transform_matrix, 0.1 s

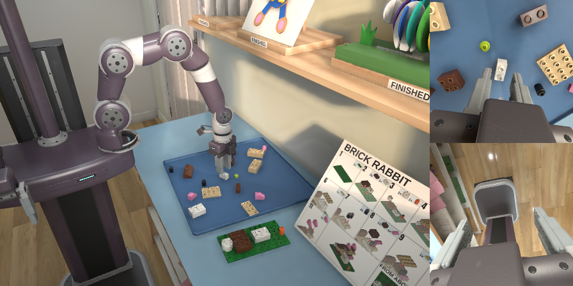R 336 -97 260, 0 0 -100, 0 -100 0, 94. L 115 519 51, 0 -1 -100, 39 -92 1, 30. Base. Camera 974 114 742, -78 34 -52, 43 90 -5
right matrix: 1.000 0.000 -0.001 0.336 0.000 -1.000 -0.001 -0.097 -0.001 0.001 -1.000 0.260; gripper: 0.094
left matrix: 0.920 0.393 -0.001 0.115 0.393 -0.920 -0.006 0.519 -0.003 0.005 -1.000 0.051; gripper: 0.030
base: 0.000 0.000 0.000

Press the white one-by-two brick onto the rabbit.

right matrix: 1.000 0.000 -0.001 0.336 0.000 -1.000 0.000 -0.097 -0.001 0.000 -1.000 0.260
left matrix: 0.921 0.389 -0.002 0.114 0.389 -0.921 -0.003 0.520 -0.003 0.002 -1.000 0.043
